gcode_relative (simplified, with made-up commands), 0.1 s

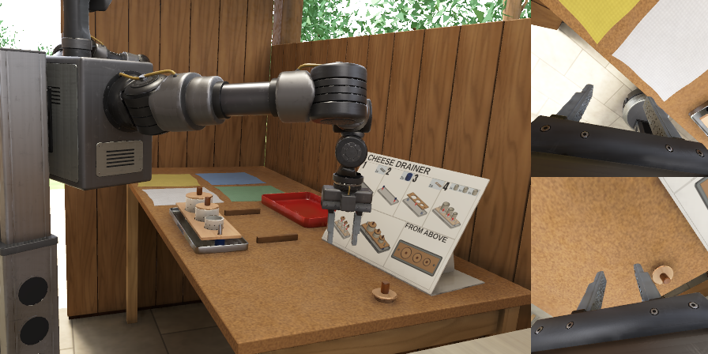R 404 -534 109, 0 0 -100, 60 -80 -1, 45. L 577 480 202, 0 0 -100, 3 -100 0, 80. Base. Camera -558 -1068 458, 76 62 -19, 64 -77 6

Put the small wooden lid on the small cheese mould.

T1 G91 G1 X-1.5 Y-19.4 Z-4.4
